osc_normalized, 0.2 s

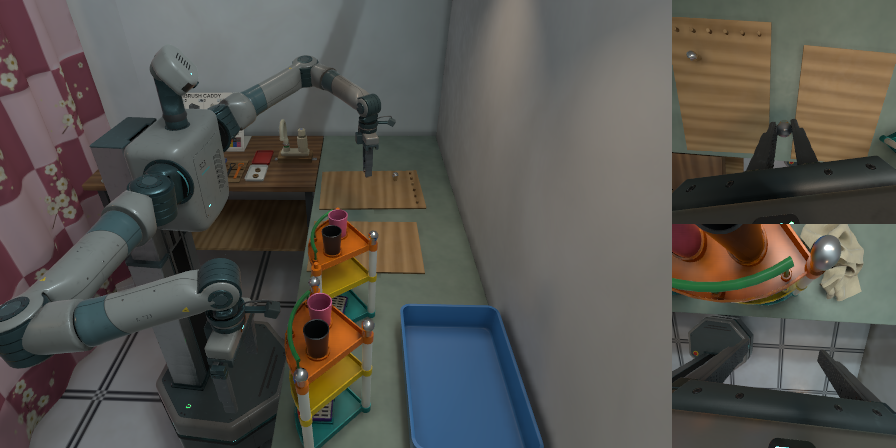R 384 -579 256, 0 0 -100, 0 -100 0, 128. L 567 383 214, 0 1 -100, 31 -95 -1, 26. Base. Camera 668 -1091 1031, -12 80 -59, 99 14 -2

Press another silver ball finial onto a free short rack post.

[0.000, 0.000, 0.000, 0.000, 0.000, 0.000, -1.00, -0.040, -0.269, 0.116, -0.005, 0.005, 0.025, 0.99, 0.000, 0.000, 0.000]
